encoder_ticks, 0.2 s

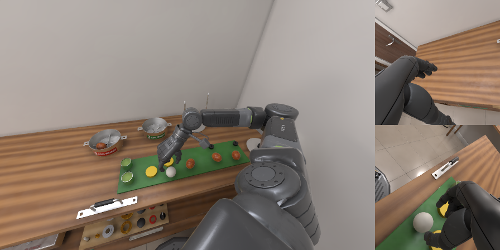R joints 55 81 -58 129 102 -58 -37, 318 -232 78, 0 -1 -100, 21 98 -1, 33, tips 15 14 124, 15 79 126, 6 44 74, -10 40 66, -22 39 60. L joints 112 46 -53 98 79 -114 45, 455 251 433, 0 0 -100, -100 0 0, 96, tips 15 12 123, 21 -106 124, 4 -106 125, -13 -107 122, -28 -104 102. Torso joints 264. Base. Head -46 38. Camera 84 -62 543, 51 -57 -65, -72 -70 5
2671,2964,1384,3519,3209,1391,1622,33,15,14,124,15,79,126,6,44,74,-10,40,66,-22,39,60,3317,2574,1443,3160,2947,756,2560,96,15,12,123,21,-106,124,4,-106,125,-13,-107,122,-28,-104,102,264,0,0,2048,1526,2479

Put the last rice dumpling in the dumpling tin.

2659,2963,1377,3517,3199,1408,1615,33,15,14,124,15,80,126,6,44,74,-10,40,66,-21,40,59,3316,2574,1443,3160,2947,756,2560,96,15,12,123,21,-106,124,4,-106,125,-13,-107,122,-28,-104,102,264,0,0,2048,1527,2479
